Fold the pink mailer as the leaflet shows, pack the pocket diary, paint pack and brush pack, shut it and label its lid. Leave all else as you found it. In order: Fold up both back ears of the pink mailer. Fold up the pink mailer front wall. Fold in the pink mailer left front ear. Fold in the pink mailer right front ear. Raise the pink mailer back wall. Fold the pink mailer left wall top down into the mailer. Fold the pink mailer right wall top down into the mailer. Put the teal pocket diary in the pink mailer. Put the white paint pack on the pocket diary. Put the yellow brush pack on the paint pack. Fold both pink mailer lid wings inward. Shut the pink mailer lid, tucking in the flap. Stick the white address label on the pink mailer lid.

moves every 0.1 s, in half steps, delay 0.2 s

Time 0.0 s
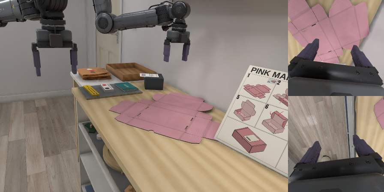C520 R436547411500600500588500547094e360505458 L541545495500600500588500548094e457510524

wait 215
R498502498496498498460 L496502498500502500460
R493518491481490490460 L471506482498508500460
R487532485467478483460 L443514465496516500460
R483532487473464486460 L422522453496522500500
R489524489485454493460 L416522445494524499460
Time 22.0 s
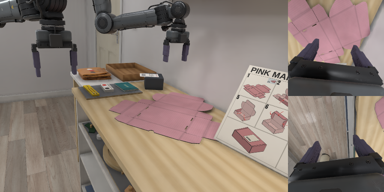C520 R436548410504600494587500550090e356507458 L539546493500600499589500546094e455510524

R497516492488448499460 L419520443494526501460
R495514494490446503466 L418520447494526501460
R495514494492446503500 L420520449494524499470
R495516492494448503500 L422520451494522499500
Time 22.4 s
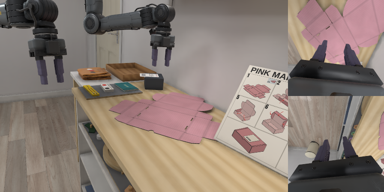C520 R433554408514597482566505575032e345509457 L521551482500600496596502529043e441511524

R495516492494448503500 L420520449494522501500
R493516491494446503500 L414522445494524501500
R493516491492446503500 L413522442496524502500
R495516494492446503500 L412522444496524500500
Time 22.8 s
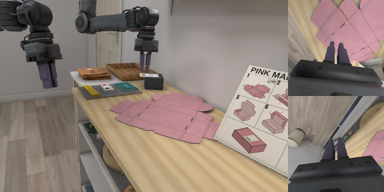C520 R432557406519597483530511595013e343509457 L503555471499600492599502511013e430511527

R495514494492446503500 L418520447494524499500
R495514494494446505500 L422520449494524501500
R495514492496446506500 L422520449494524501500
R495514492498448504500 L420520447494526501500
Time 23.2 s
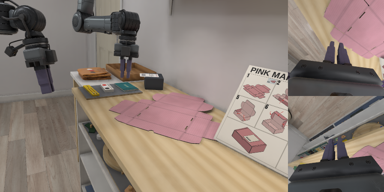C520 R431561404523596485489518598013e342509455 L484560458497599489600502493013e426511532

R493518491505448506500 L416522447494528501500
R493520489511448509500 L414522445492528501500
R495516490515448509500 L424518449492528499500
R493516491515448509500 L431516456494526499500
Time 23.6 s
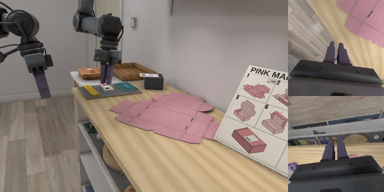C520 R429564403523597494450517585013e346507450 L465565447494599486596502473013e426511534

R493516491515450509500 L443514463496520502500
R493514491513454509500e546464456 L456512470496516502500
R496506496507470507500e532478479 L475506484
L494502497498504500500
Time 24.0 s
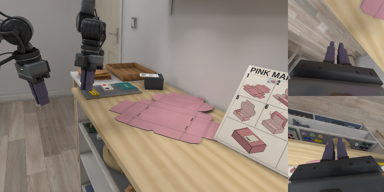C520 R428568401515598513420504560013e357501440 L450568437491598483589500455013e429511532

L500500502
hold
hold
hold
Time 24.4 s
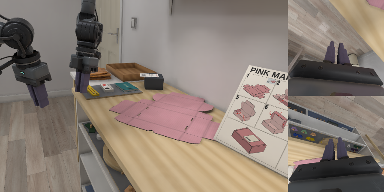C520 R427569400510598518413500548013e361498438 L447569435490598482587500451013e429511532

hold
hold
hold
hold
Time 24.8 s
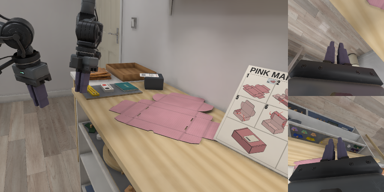C520 R427569400510598518413500549013e361498438 L447569435490598482587500451013e429511532

B500500501
B502498504
B505496511
R500500498 B508493518
R502500498 B511490525
B515488531
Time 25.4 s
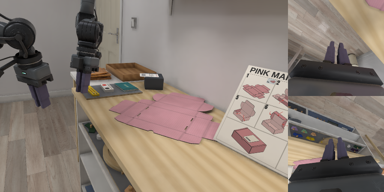C520 R429569399510598518412500547013e362498436 L448569435490598481588500453013e428511531

B518486538
B520484544
B523481549
B526479554
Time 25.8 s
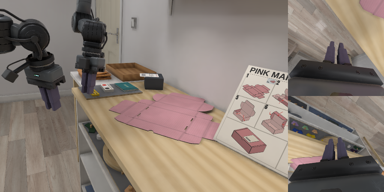C520 R440569396508598519407500537013e368498427 L455569433492598480593500462013e425511528

B528478560
B530477565
B532475569
B534474572
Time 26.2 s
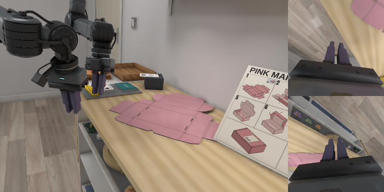C520 R457569393504598520402500521013e380498412 L465569433496598479598500479013e420511521

B536473575
B537472578
B538471581
B539470582
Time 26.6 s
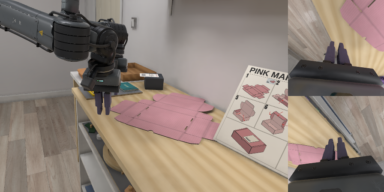C520 R479569395500598520400500498013e400498395 L479569435501598479600500501013e415511510

B539470583
B539470583
B540470583
B539471582
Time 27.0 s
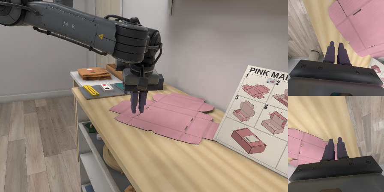C520 R504569402495598520404500473013e427498383 L493569440506598480596500527013e412511498

B538471581
B538472579
B537472577
B535473574
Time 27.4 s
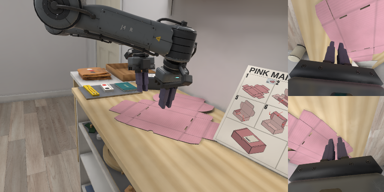C520 R525569415490598518413500450013e456498377 L505569449511598482587500550013e413511485

B533475571
B531476566
B529477562
B526479557
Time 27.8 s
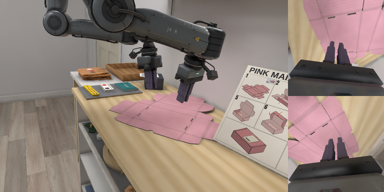C520 R542569431486598515427500432013e483498378 L515569460514598485573500568013e417511474

B524481552
B522483546
B519485540
B515487534
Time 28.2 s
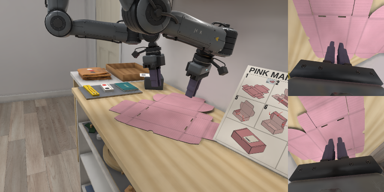C520 R551569445484598512440500420013e503498384 L519569469517598487561500580013e421511466

B512489528
B509492521
B507494515
B504497508
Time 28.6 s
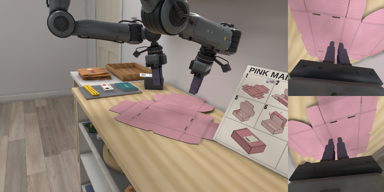C520 R556569454483598511448500415013e515498389 L522569475518598489553500585013e424511461

hold
hold
hold
hold
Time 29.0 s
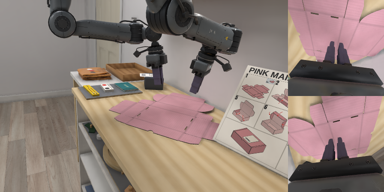C520 R557569456482598510449500414013e518498390 L522569476518598490551500586013e425511460

hold
hold
hold
hold
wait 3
